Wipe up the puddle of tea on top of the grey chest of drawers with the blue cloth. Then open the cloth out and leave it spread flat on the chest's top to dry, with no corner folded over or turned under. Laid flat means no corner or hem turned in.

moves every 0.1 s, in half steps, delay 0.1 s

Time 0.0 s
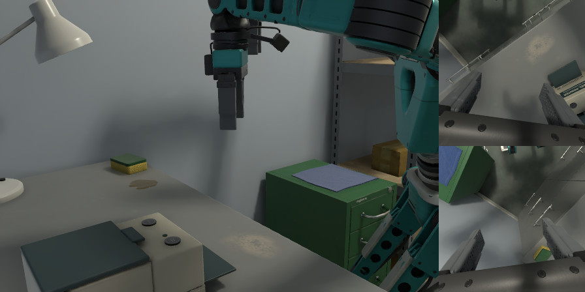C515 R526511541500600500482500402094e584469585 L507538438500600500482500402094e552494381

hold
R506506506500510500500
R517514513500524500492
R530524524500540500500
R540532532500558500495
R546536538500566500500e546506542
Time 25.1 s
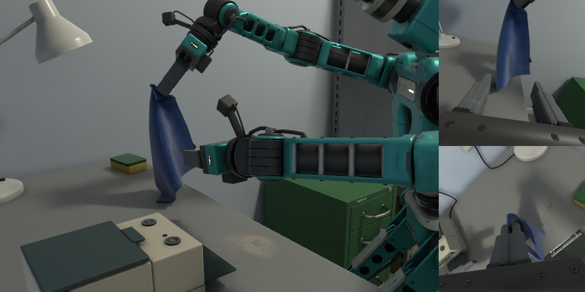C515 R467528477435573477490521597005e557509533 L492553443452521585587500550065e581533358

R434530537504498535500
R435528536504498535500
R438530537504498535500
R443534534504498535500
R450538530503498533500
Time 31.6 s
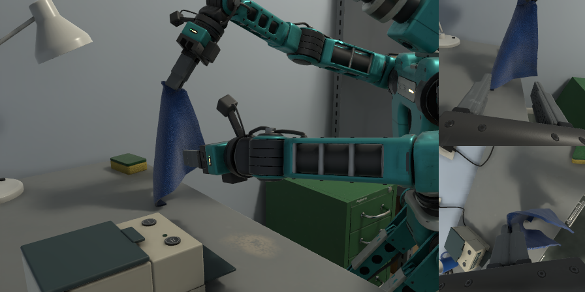C515 R476525472446581477523541589005e558507528 L492553443452521585587500550065e581533358

hold
hold
hold
hold
hold
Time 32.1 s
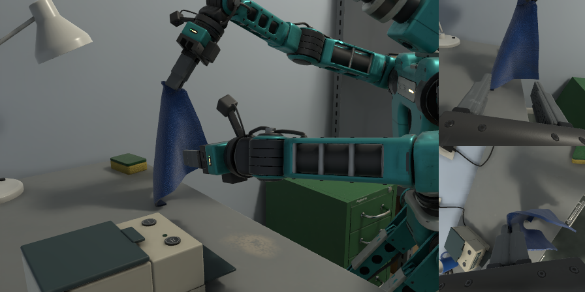C515 R476525472446581477523541589005e558507528 L492553443452521585587500550065e581533358

hold
hold
hold
hold
hold
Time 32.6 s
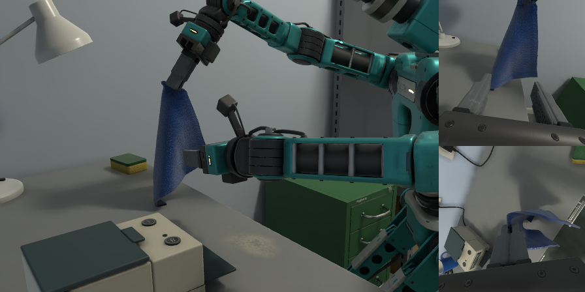C515 R476525472446581477523541589005e558507528 L492553443452521585587500550065e581533358

hold
hold
hold
hold
hold
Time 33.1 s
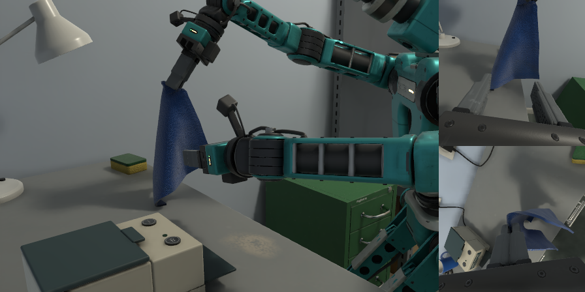C515 R476525472446581477523541589005e558507528 L492553443452521585587500550065e581533358

hold
hold
hold
hold
hold
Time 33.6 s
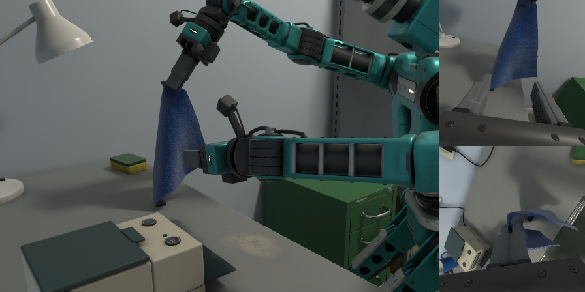C515 R476525472446581477523541589005e558507528 L492553443452521585587500550065e581533358

hold
hold
hold
hold
hold
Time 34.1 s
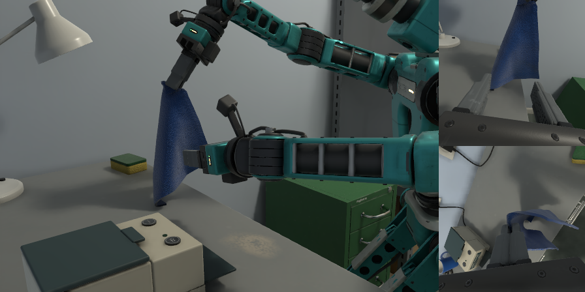C515 R476525472446581477523541589005e558507528 L492553443452521585587500550065e581533358

hold
hold
hold
hold
hold
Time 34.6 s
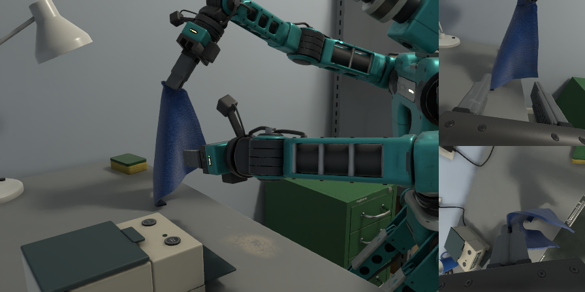C515 R476525472446581477523541589005e558507528 L492553443452521585587500550065e581533358

hold
hold
hold
hold
hold
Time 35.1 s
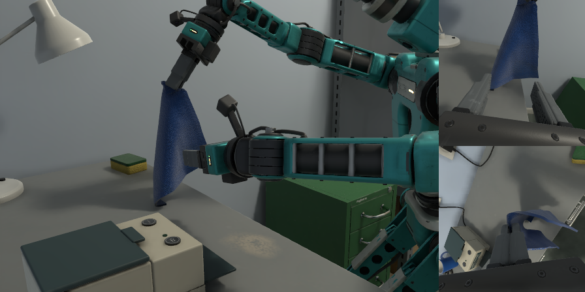C515 R476525472446581477523541589005e558507528 L492553443452521585587500550065e581533358

hold
hold
hold
hold
hold
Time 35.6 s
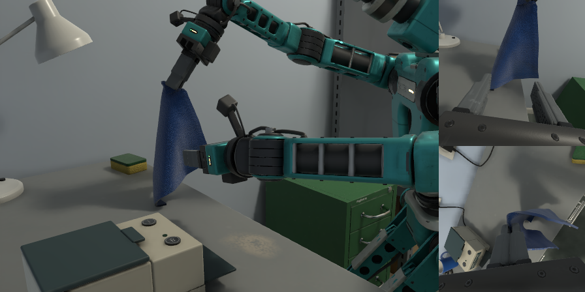C515 R476525472446581477523541589005e558507528 L492553443452521585587500550065e581533358

hold
hold
hold
hold
hold
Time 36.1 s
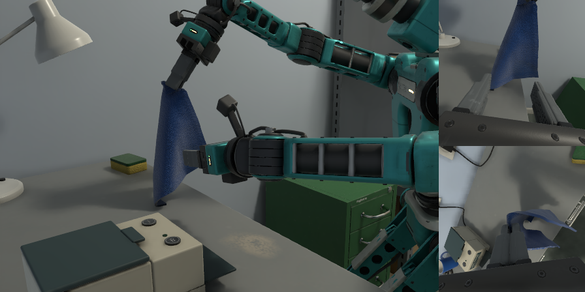C515 R476525472446581477523541589005e558507528 L492553443452521585587500550065e581533358

hold
hold
L505504509499494498500
L511504514498488497500
L509500511499490498500
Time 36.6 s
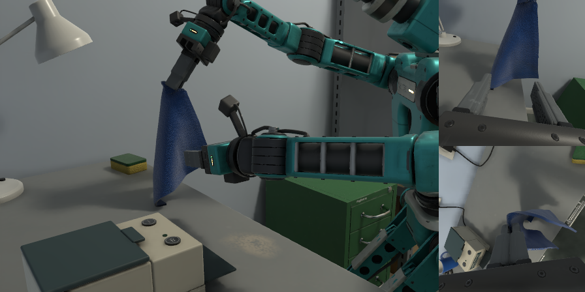C515 R476525472446581477523541589005e558507528 L493554444449522583585499552065e582533358

hold
Re500502500 Le502510499
hold
Re500502500 Le500512500
hold
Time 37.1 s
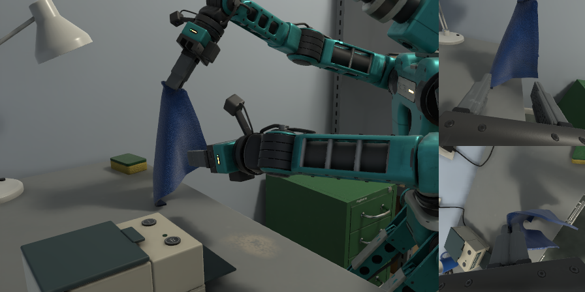C515 R476525472446581477523541589005e558507528 L494554445447522582584499555065e583534358

Re500502500 Le500514500
hold
Le503514501
hold
Le502518503
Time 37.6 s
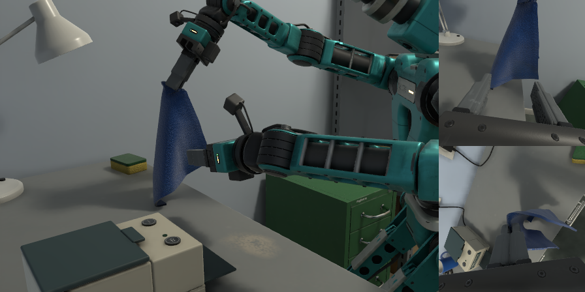C515 R476525472446581477523541589005e558508528 L494554445447523582584499555065e583537358

hold
Le502524503
Le502530503
Le502526503
Le500524504
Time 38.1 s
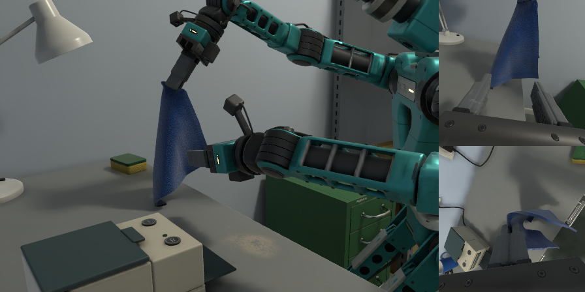C515 R476525472446581477523541589005e558508528 L494554445447523582584499555065e584543358

Le501530506
Le501536509
Le501536509
Le501546513
Le500552519
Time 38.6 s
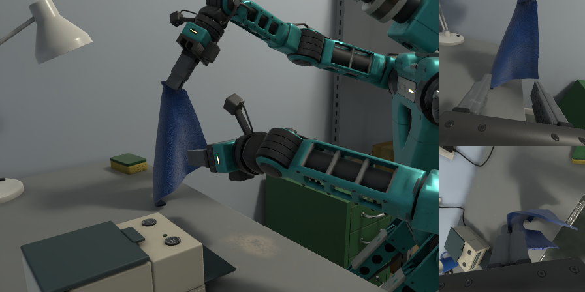C515 R476525472446581477523541589005e558508528 L494554445447522582584499555065e584551360

Le497554523
L500500500500500500496e497558527
L506504510498490497500e503536517
L517508525496476493495e510492494
L528510535495470491500e509474483
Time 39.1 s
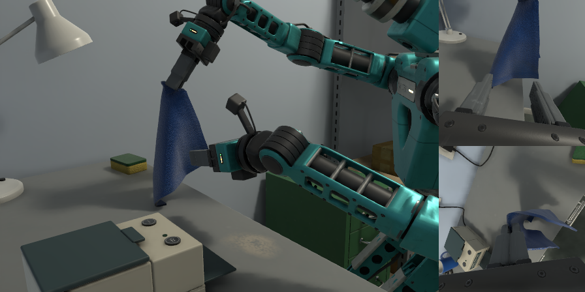C515 R476525472446581477523541589005e558508528 L495555446442525578580498560057e584565366

L530508538495470491500e496494498
L527508538495470491497
L523508535495468491500
L522508533495466491496
L520508534495464491500
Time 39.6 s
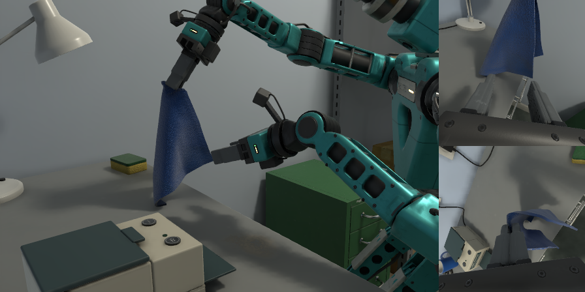C515 R476525472446581477523541589005e558508528 L503557457425534557559496580050e582570369

L518508534495468491497
L514504531496476493500e447526564
L512502532496480493500e433468524
L513504530497482495497e422410486
L510506524499484494500e423386480
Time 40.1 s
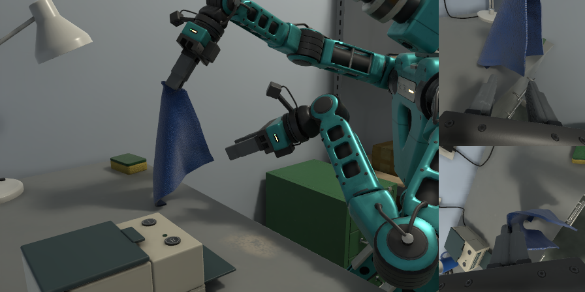C515 R476525472446581477523541589005e558508528 L508558466416541535537497593044e567577386

L505508513499484494500e435390492
L503508510497484495500e450428513
L505508513497484495497e458470534
L511508526498480492500e448484566
L513508538497474490500e439484597
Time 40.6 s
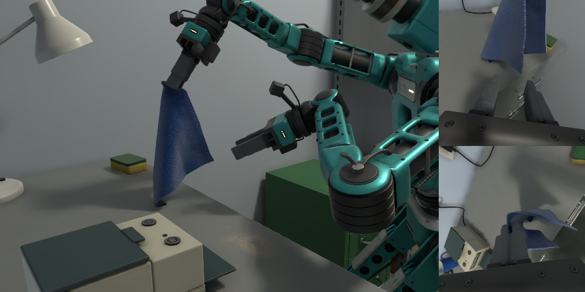C515 R476525472446581477523541589005e558508528 L509560471413545519520497598041e550555388

L513506538495474491500e447486594
L512506528494480494500e465488574
L508504514498488497500e483494542
L503500505
L501500502500500500500
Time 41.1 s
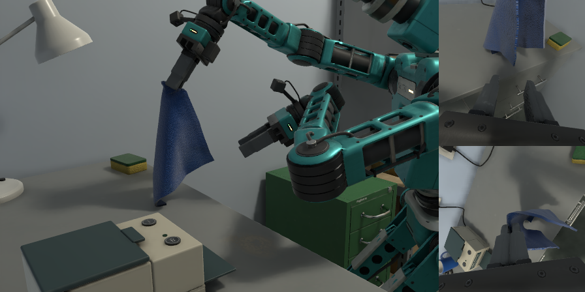C515 R476525472446581477523541589005e558508528 L512562478413550502502500600041e539552408

hold
hold
L488504500500500500497
L475508501500500500495e499486491
L464512503e497472488
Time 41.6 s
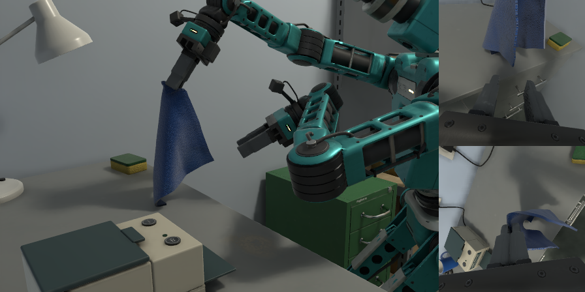C515 R476525472446581477523541588005e558508528 L511562478413550502502500600039e539552408

L456512505e496470486
L454514501e498472485
L456514500e498472489
L460512498e498472489
L463510496500500500497e499474494
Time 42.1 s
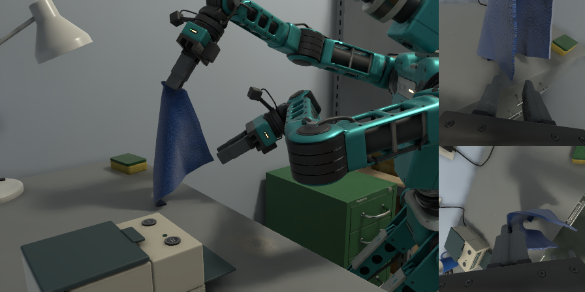C515 R476525472446581477523541589005e558508528 L499566479413550502502500600036e538544405

L465510495500500500497e500486493
L468510493500500500497e502494492
L475508494e503500489
L482506497
L490504499
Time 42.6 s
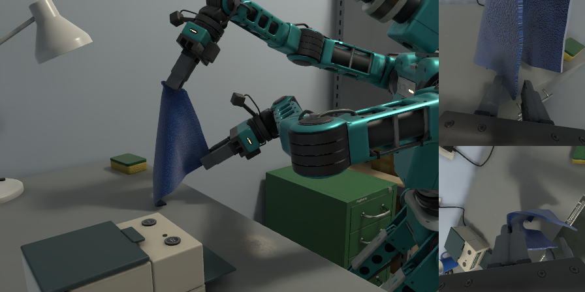C515 R476525472446581477523541589005e558508528 L490568478413550502502500600033e538540403

hold
hold
hold
hold
L500500500500500500467
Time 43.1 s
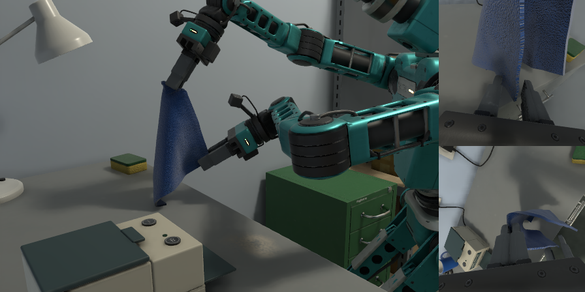C515 R476525472446581477523541589005e558508528 L489569478413550502502500600033e538541403

hold
hold
hold
hold
hold
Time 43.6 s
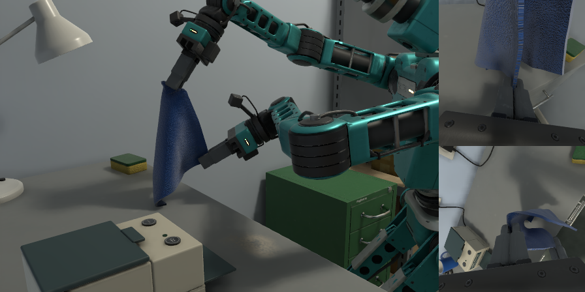C515 R476525472446581477523541589005e558508528 L489569478413550502502500600006e538541403

hold
hold
hold
hold
hold
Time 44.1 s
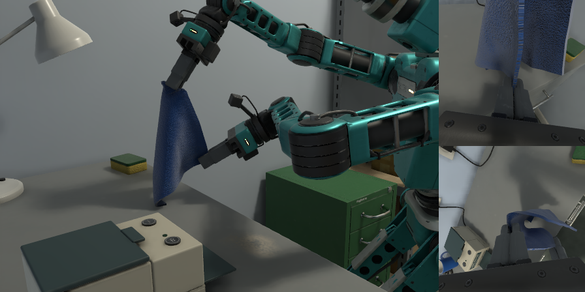C515 R476525472446581477523541589005e558508528 L489569478413550502502500600006e538541403

R498500504497504499500 L495490491496504500500
R494498510495508499500 L489478481490510499500
R493498516493512500500 L481464472484514500500
R491498519492514498500 L474456464479518501500
R489498521491516496500 L472454461477518500500
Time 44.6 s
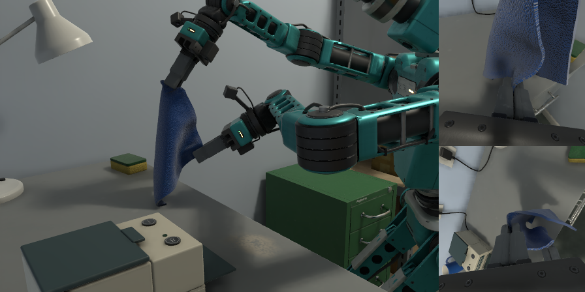C515 R474524475445580477529544585005e558508530 L486563473413550504510510599006e540537398

R489498521492516498500 L472452461477518500500
R490498522492516498500 L472452461477520500500
R490498522490516499500 L472452461477520500500
R490498522490518499500 L471454463477518500500
R491500524492518498500 L470456469477518500500
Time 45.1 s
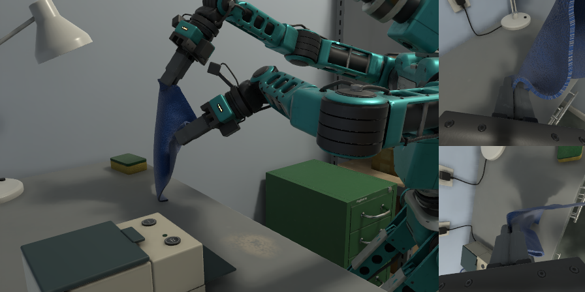C515 R471524481443579478542551575005e557508533 L478550462415551509528531591006e545528388

R490502522492516498500 L466460474478518502500
R488502523492516498500 L463464480478520502500
R487502526491516496500 L461468488477520500500e503474501
R487502526489518497500 L457470495475520501500
R487502526490518499500 L453472502475520501500
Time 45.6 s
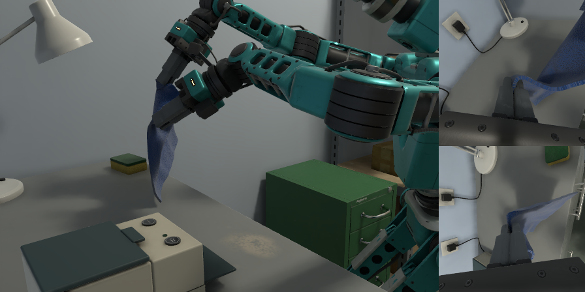C515 R469524488442579481555556563005e557509536 L467539457416553513543550575006e548522385

R487504526490518499500 L450476509474522499500
R487504529489518497500 L448480514472522500500
R487504529489518497500 L446482518473522502500
R487506529490518499500 L443484522475522501500
R485506530492520498500 L442484523475520501500
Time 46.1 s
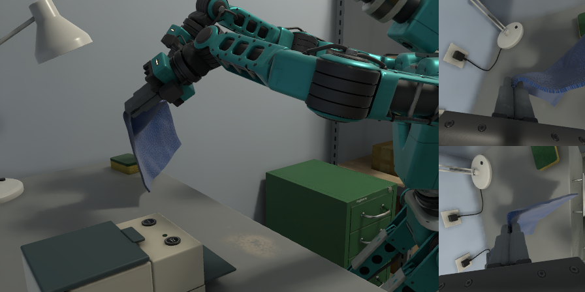C515 R465525496440578483565560546005e557510540 L453533460419556516556566550005e543517394

R485506530491520496500 L443484525473520502500
R486506527489518497500 L444484524473522502500
R487506529490518499500 L444484524472522500500
R487506529490518499500 L444484524475520501500
R490506522492514498500 L455488518479516501500
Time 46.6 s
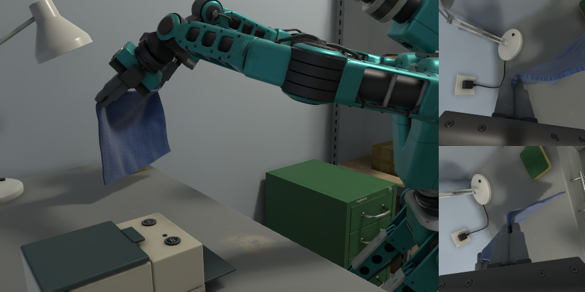C515 R461527504438578487573562528005e556511542 L437529468422560517563575520005e537513412

R491504517495510499500 L469492511484512500500
R496500509497506499500 L484496505
L494498501498502501500
L499500498
hold
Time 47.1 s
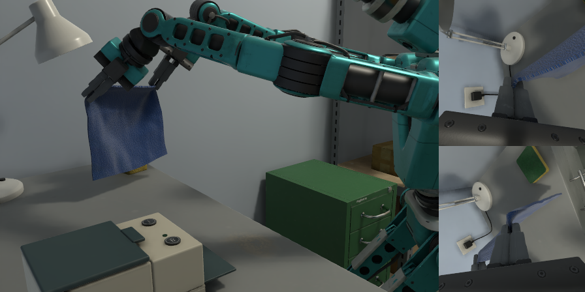C515 R460528507438578488575563521005e556511542 L431527470423561518563577508005e535512426

hold
hold
hold
hold
hold
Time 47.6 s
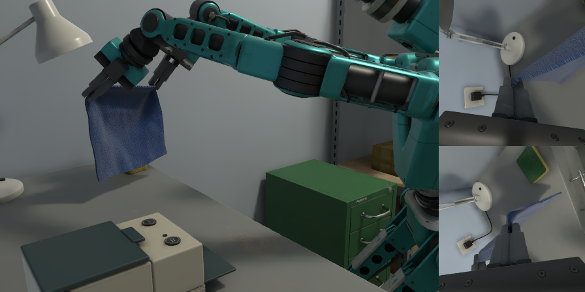C515 R460528507438578488575563521005e556511542 L431528470423561518563577508005e535513425

hold
hold
hold
hold
hold
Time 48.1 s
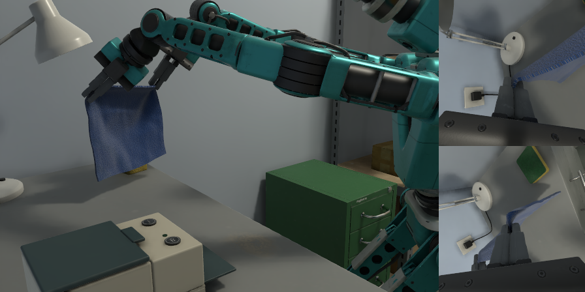C515 R460528507438578488575563521005e556511542 L431528470423561518563577508005e535513425

hold
hold
hold
hold
hold
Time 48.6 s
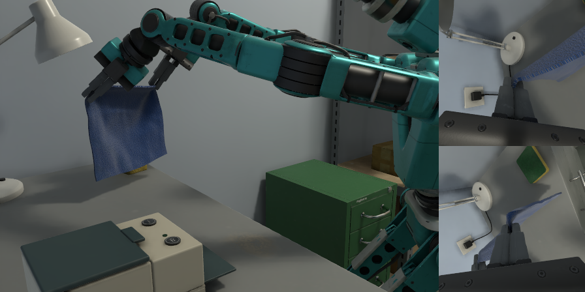C515 R460528507438578488575563521005e556511542 L431528470423561518563577508005e535513425

hold
hold
hold
hold
hold
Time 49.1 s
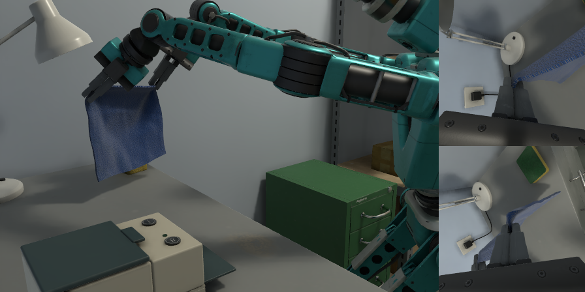C515 R460528507438578488575563521005e556511542 L431528470423561518563577508005e535513425

R505512497 L505512497
R511526491 L511526491499500498500
R518542487499498498500 L517542485498500497500
R523552484 L522550482496502498500
R529552478500496496500 L529554478494504494500
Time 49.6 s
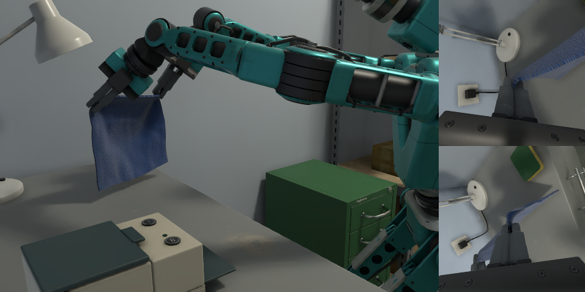C515 R463535505439578488575562521005e556515547 L434534468424563517564576507005e535515419

R535550472500492493500 L533552473491504489500
R539548472500492493500 L537550471490504487500
R539548472500492493500 L539548472488504488500
R539548472500492493500 L540548469488506488500
R540548469502492492500 L538548470488506488500
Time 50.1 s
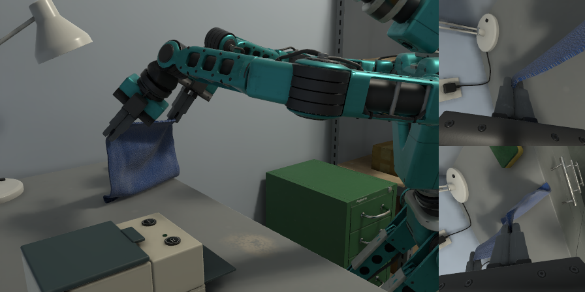C515 R473549497444581484577558527005e555523554 L444548460430570514571571497005e538519406

R541546471502494492500 L538548470490504487500
R541548471500492493500 L538548470490504487500e514504469
R539548472499490491500 L540550469486506485500
R540548469501488490500 L540548469483508482500
R542548468502486487500 L540550469482510481500
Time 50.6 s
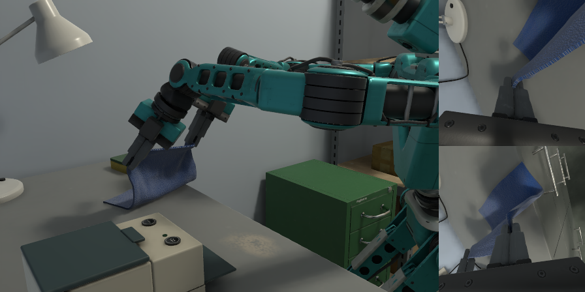C515 R484562489451585480578553533005e555530556 L455562451441580508579560485005e541521397

R541548471502486487500 L538550470481510479500
R541550471502486487500e500514496 L538550470479508480500
R541548471502486487500e498516489 L540548469479508480500
R540544469502486487500e500520488 L539546468481508479500
R541544471502486487500 L538544470482508481500
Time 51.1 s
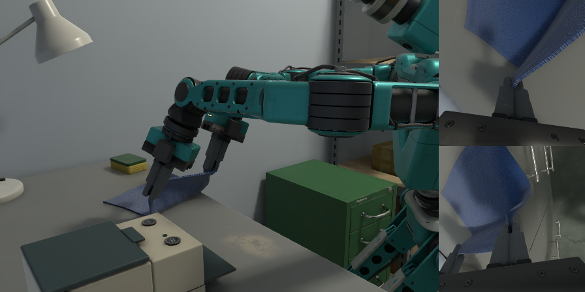C515 R495575480464590475579543544005e555535554 L466576443457590496586540468005e542523394

R538536473501488490500 L537536471484508484500
R534524475501492495500 L533524473488506488500
R528514481501494495500 L527514479493502492500
R519508489 L517508485494502494500
R510504494 L508504493
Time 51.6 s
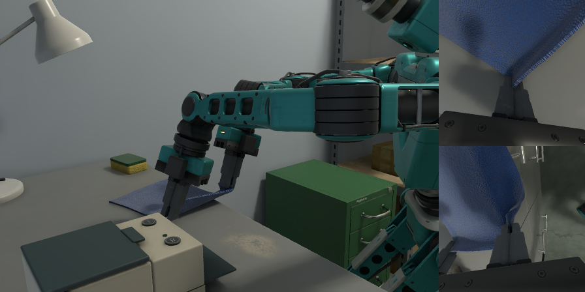C515 R504583473473593474578537551005e555539551 L475583436468594488588525459005e544524391

R503502498500498500500
hold
hold
hold
R500500500502500499533
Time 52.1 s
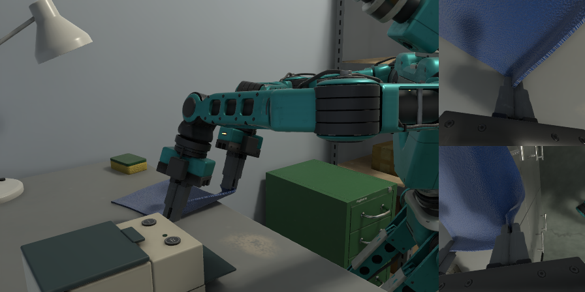C515 R504583472473593473577537551005e555540551 L475584435468594487588524458005e544524390

hold
hold
hold
hold
hold
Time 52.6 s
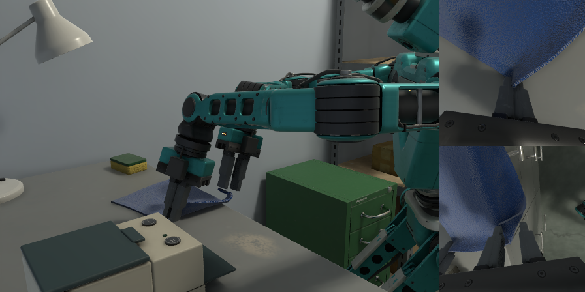C515 R504583472474593474577536552031e555540550 L475584435468594487588524458005e544524390

hold
hold
hold
hold
hold
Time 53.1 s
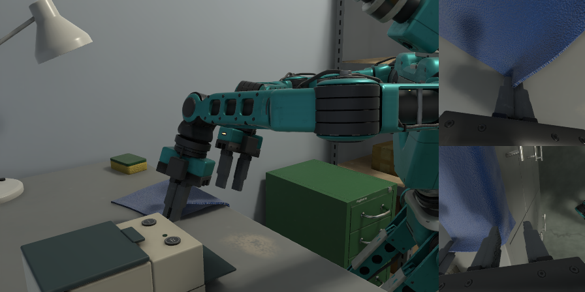C515 R504583472474593474577536552038e555540550 L475584435468594487588524458005e544524390

hold
R504490500
R507476500
R509464499
R511456498500498500503 L499500498
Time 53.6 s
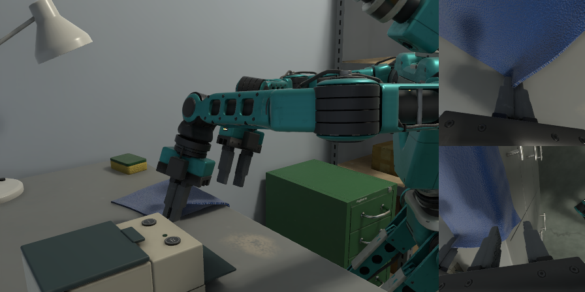C515 R505580472474593474577537552038e555538551 L475584435468594487588524458005e544524390

R510454501502494503500 L496500493
R509460507505490509506 L488500488
R506464510506484515500 L480500482498502501500
R505466513508478518504 L477500477496502500500
R504468514511476519500 L475500473496502500500
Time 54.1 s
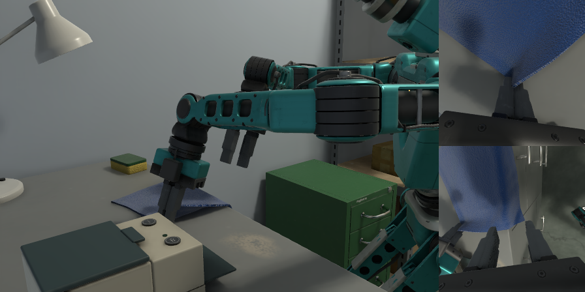C515 R508568474468591475568540561048e555532553 L472584432468594486587524458005e544524390

R504468514512476521505 L473500474
R502468515512476521500 L473500474498502501500
R502470515511476519504 L474500476497502502500
R504470514509476520500 L474500476497502502500
R504468514509476520504 L473500474497502502500
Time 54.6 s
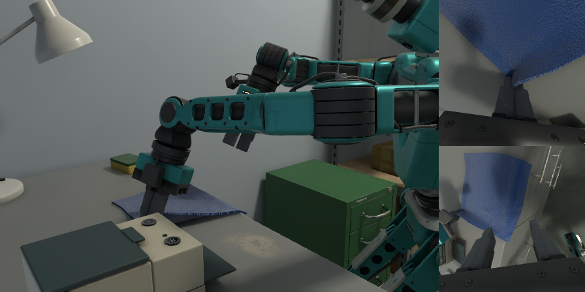C515 R509559478457587476544543579057e556526558 L464584425467593484586523455005e543525392

R504468514511476519500 L473498474497502502500
R503468512511476519505 L473500474497502499500
R503468512509476520500 L476500475497502499500
R504468514509476520504 L477500477497502502500
R504468514512476521500 L479500480497502502500
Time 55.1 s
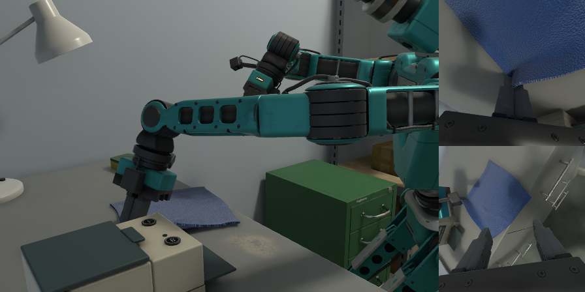C515 R510550482447580473515540590070e558522565 L457584418466592482585522453005e541526395

R504468511512476521505 L485500486
R504468511509476520500 L493498492
R504466514509476520504
R505468513511476519500
R505470513511476519504
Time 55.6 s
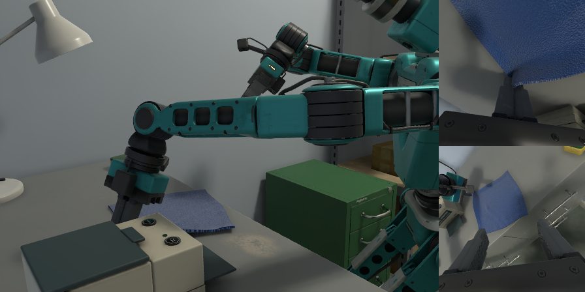C515 R511541485438572468486530594079e562518572 L454584416466592481585522452005e541527396

R505468513509476520500
R504466511509476520505 L500500500
R504466511511476519500
R505470513511476519504
R505470513509476520500
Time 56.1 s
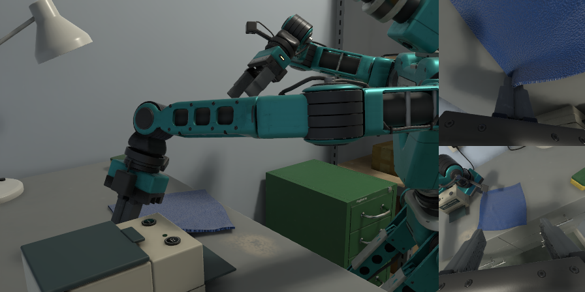C515 R513532489434564461460514591092e566516579 L454584415466592481585522452005e541527396

R504468511509476520500
R505474509509480515500
R504482507506486510500
R502490503503494505500
hold
